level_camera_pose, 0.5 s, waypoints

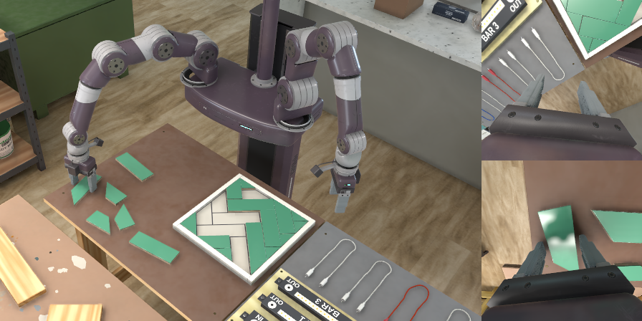R -461 1364 1384, 0 100 0, 91 0 -42, 66. L 356 1169 1164, 0 100 0, -8 0 100, 66. Base. Camera 1382, 4 66 75, 100 -6 0
R385841596500600500591500458066 L589792541500600500492500600066 B500500500

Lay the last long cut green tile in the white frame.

R385841596500600500591500458042
